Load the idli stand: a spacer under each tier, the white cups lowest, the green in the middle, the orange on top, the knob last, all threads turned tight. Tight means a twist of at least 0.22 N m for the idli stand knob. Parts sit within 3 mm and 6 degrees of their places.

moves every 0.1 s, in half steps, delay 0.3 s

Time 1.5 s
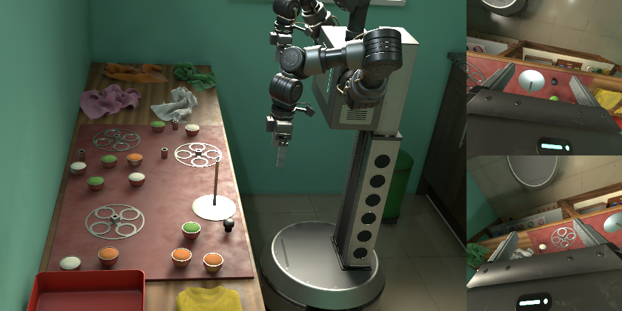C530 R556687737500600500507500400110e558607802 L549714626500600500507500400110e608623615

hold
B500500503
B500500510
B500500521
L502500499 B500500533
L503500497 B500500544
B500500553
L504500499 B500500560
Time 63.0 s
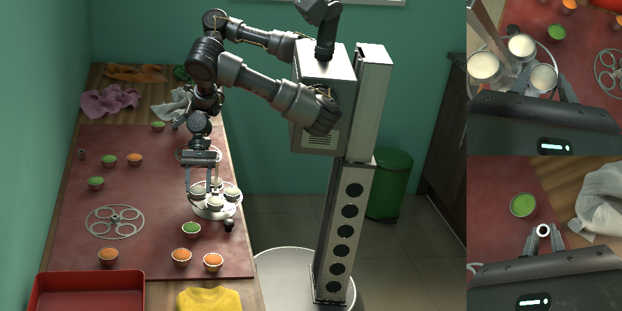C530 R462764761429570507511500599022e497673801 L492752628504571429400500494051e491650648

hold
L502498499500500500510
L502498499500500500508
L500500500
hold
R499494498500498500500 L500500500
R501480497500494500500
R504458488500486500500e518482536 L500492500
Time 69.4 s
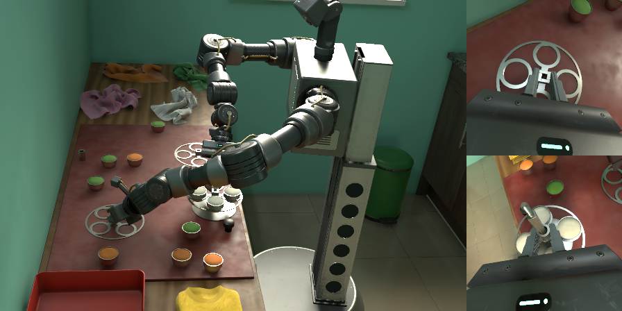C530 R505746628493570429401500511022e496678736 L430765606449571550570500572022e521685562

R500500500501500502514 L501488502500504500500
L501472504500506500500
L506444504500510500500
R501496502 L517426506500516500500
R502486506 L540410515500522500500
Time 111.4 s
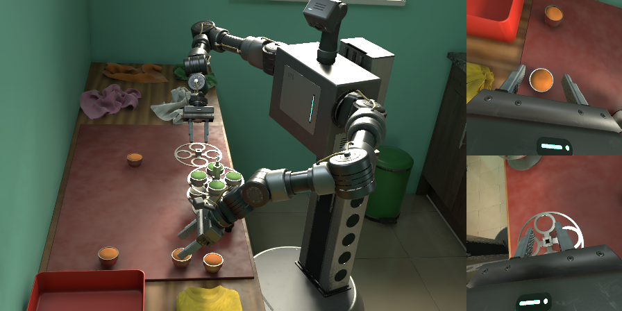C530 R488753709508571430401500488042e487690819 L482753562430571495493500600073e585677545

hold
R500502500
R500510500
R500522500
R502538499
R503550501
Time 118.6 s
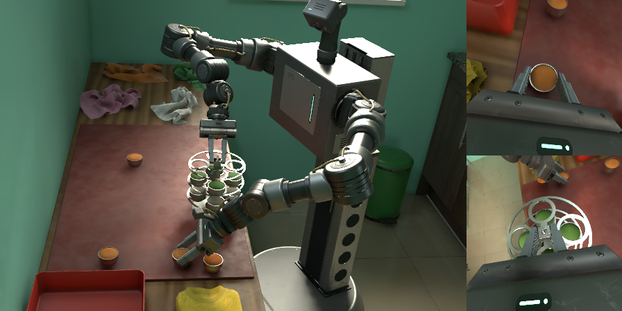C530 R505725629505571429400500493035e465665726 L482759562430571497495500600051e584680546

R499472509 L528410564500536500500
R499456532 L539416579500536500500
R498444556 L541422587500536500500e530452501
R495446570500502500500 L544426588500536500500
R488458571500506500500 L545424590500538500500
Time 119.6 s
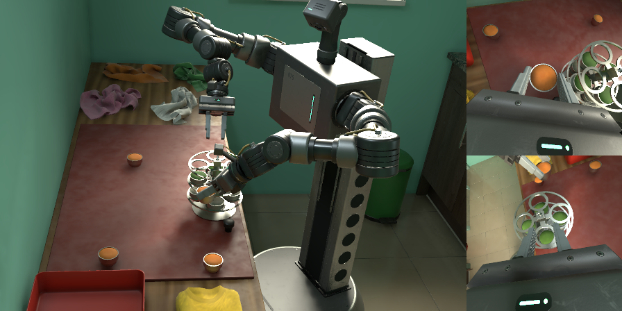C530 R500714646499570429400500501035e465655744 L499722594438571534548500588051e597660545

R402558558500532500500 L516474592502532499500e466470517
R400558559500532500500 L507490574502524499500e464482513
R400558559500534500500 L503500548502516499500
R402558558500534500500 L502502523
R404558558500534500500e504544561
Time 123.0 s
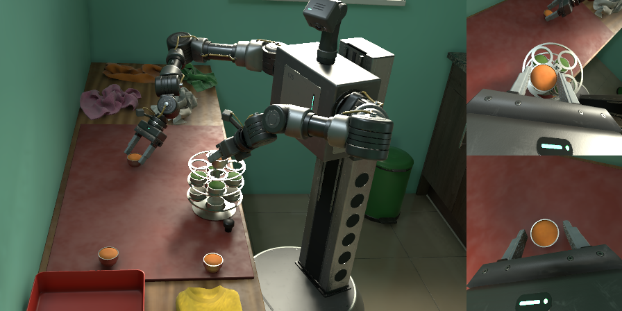C530 R432761688449571451430500572073e465692783 L505713618451571551572500569051e591653549

hold
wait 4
R500498500
R502488499
R504472499
R513446495500498500500
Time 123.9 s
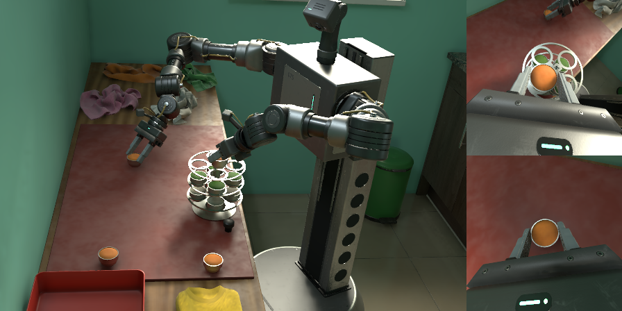C530 R432761688449570451430500572052e465692783 L505713618451571551572500569051e591653549

R525426488502496499500e494450489
R550420475502494499500e489440472
R574426464500494500500e484436453
R591438457500494500500
R594442454500494500500
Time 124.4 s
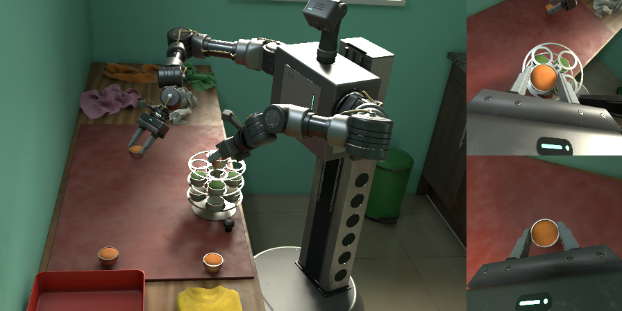C530 R437748685450571450429500570052e465684782 L505713618451571551572500569051e591653549

R597446452500494500500
R597448452502494499500
R599448452
R601446449502496499500e526380366
R599448452500494500500e550366368
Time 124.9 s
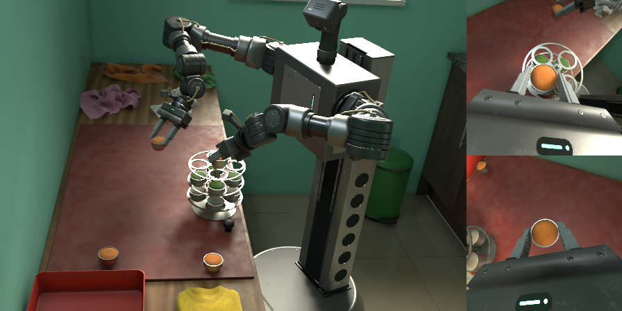C530 R459735675453570447425500567052e462668763 L505713618451571551572500569051e591653549

R599448452500494500500e574354374
R598448454500494500500e587372384
R598448454e592390393
R594450449499494498500e593416412
R590456443499494498500e586434423
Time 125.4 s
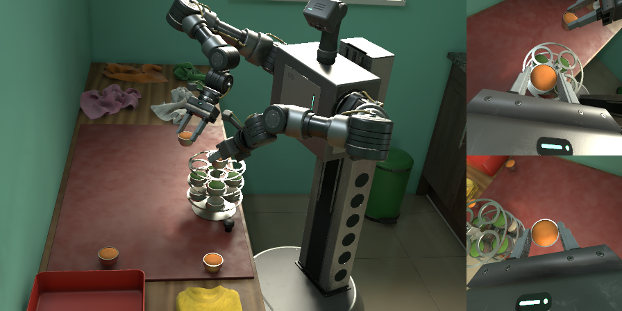C530 R483722663455570445423500563052e475638731 L505713618451571551572500569051e591653549

R572468430500494500500
R551482425500494500500
R527494436
R512500457
R503502480
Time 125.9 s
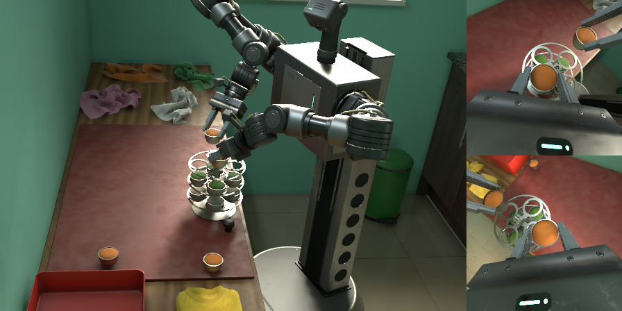C530 R501713650457571444420500560052e491624715 L505713618451571551572500569051e591653549

hold
R500498500
hold
hold
hold
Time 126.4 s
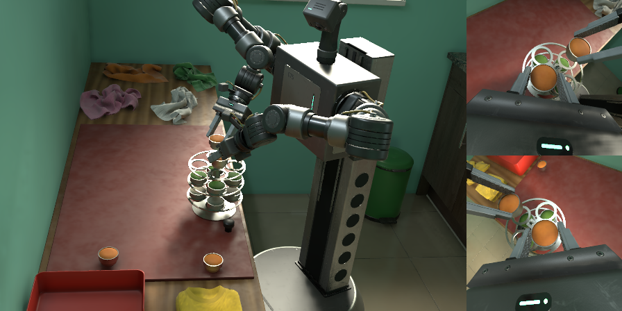C530 R503713642458570443419500559052e494626709 L505713618451571551572500569051e591653549

hold
R501500502
R499500503
hold
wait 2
R502512499 L500510500
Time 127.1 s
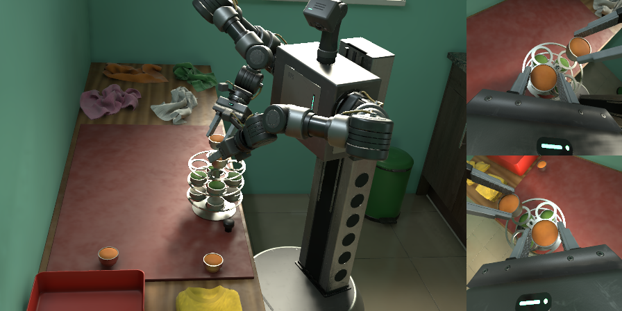C530 R503713642458570443419500559052e493626709 L505713618451571551572500569051e591653549

R504524499 L498524501
R502534499 L498534501
R501534497 L497536499
R500532500 L500532500
R501526502 L502526499
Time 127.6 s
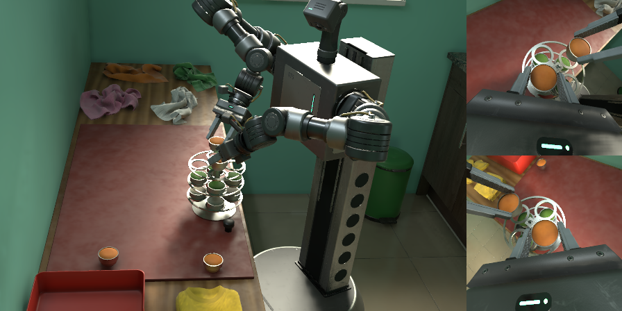C530 R503716642458570443419500559052e493627707 L505716618451571551572500569051e591654549

R501522502 L503520501498500501500
R501518502 L500518500
R500512500
L500506500
L500500500
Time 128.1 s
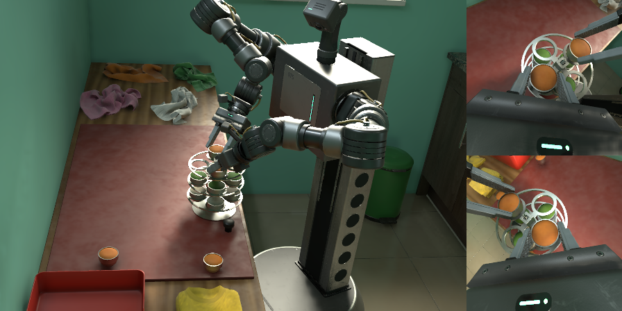C530 R503723642458570443419500559052e493632702 L505723618451571551572500569051e589658548

hold
hold
R500500500502500499512 L500500500500500500512
hold
R500500500500500500500
hold
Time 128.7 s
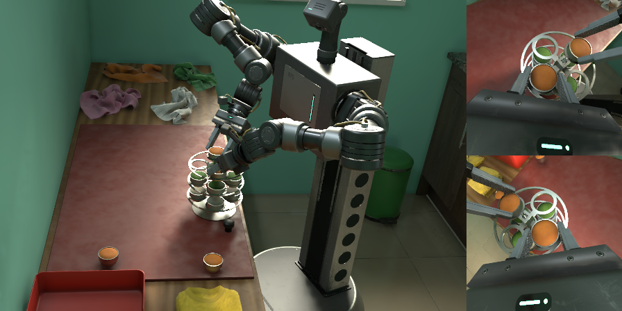C530 R503724642458570443419500559052e492634701 L505724618451571551572500569051e588659548

R501500502
hold
R500492500 L500492500
R500482500 L500480500
R493464503e499472532 L494466500500496500500
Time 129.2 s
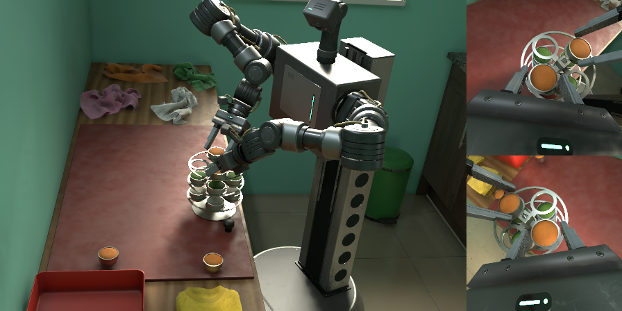C530 R503724642458571443419500559064e492634701 L505724618451571551572500569063e588659547

R481448505 L485460501500490500500e499470509
R457452510500504500500 L472466500500482500500e488470513
R431476515500506500500 L459482498500474500500e474476516
R408506522500506500500 L447500495500466500500
R393526521500508500500 L441510492500460500500
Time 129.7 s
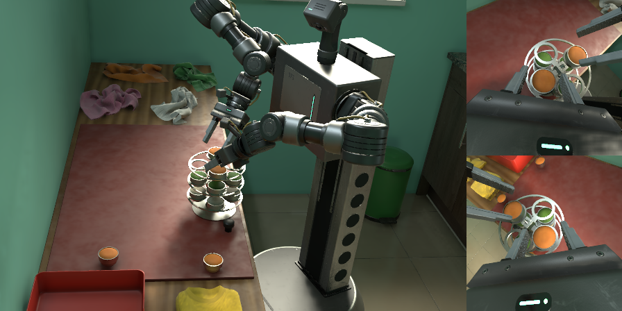C530 R500716643458571443420500560064e491628710 L502717618448571548568500573063e588655549

R390538525500508500510 L439512491500458500500
R390542525500508500500 L440510493500458500500
R390542527500508500500e441568576 L441510492500458500510
R390542525500508500500e452562572 L444512493500458500500
R390540525498508501500 L443512491500458500500
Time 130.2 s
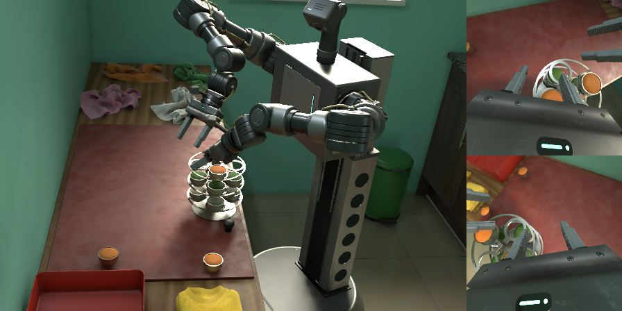C530 R475721648454571446424500565066e474641727 L488719616436571529541500591063e577652554

R389540523498508501500 L443512490498458501500
R388540525500508500500 L443512490498458501500e427478562
R388542525500508500500 L443512491498458501500
R391540522500508500500 L443510491500458500500
R391542518498508501500e486548526 L445512491500458500500
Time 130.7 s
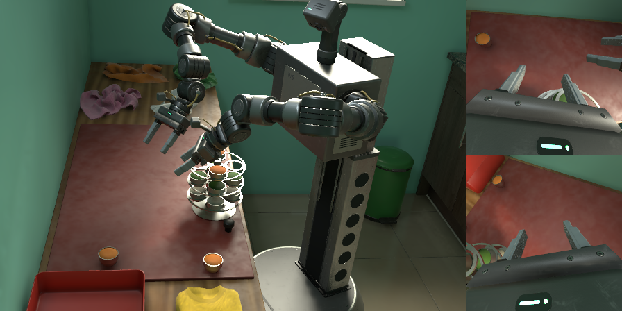C530 R449731654451571450428500570074e465656743 L475722614430571506508500600073e560648566

R391542505498508501500e491540504 L445512491500458500500
R390544492500510500500e493542481 L447512490498458501500
R398540474500508500500e495542459 L448510492498460501500
R412536465500508500500 L454510492500462500500
R432528462499506503500 L463508493500470500500
